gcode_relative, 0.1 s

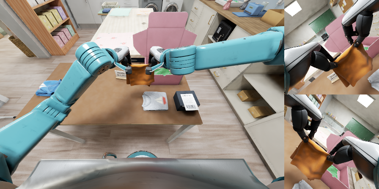R 526 -42 1070, 35 20 -92, 91 15 38, 0, tips 16 44 124, 16 59 126, 7 45 63. L 527 63 1071, 35 -19 -92, -91 15 -38, 0, tips 17 -37 125, 17 -52 126, 7 -45 63. Base. Head 0 54. Camera 136 0 1366, 58 0 -81, 0 -100 0

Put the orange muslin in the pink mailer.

T1 G91 G1 X4.8 Y-11.1 Z2.1
T2 G91 G1 X5.6 Y-10.8 Z2.3 A0.0 B0.0 C0.0 S0.4
